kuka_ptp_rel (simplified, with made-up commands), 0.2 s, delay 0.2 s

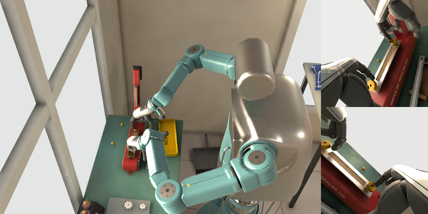R joints 77 46 -90 111 36 -69 75, 517 -180 893, 0 0 -100, 100 1 0, 49, tips 15 3 124, 15 91 125, 6 44 74. L joints 75 20 -86 95 40 -63 53, 515 -13 894, 0 0 -100, -87 50 -1, 49, tips 16 -3 125, 15 -91 125, 6 -44 75. Torso joints 319. Base. Camera 309 914 2119, 8 -71 -70, -99 -11 0

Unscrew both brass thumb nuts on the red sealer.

R: PTP_REL {A1 0.02, A2 -1.67, A3 0.30, A4 -1.45, A5 0.14, A6 -0.31, A7 -0.09}
R: GRIP(49.6)
R: SET_index({index_x 0.6, index_y -1.1, index_z 0.5})
L: PTP_REL {A1 0.25, A2 -1.15, A3 0.20, A4 -2.09, A5 0.58, A6 0.50, A7 -0.93}
L: GRIP(49.8)
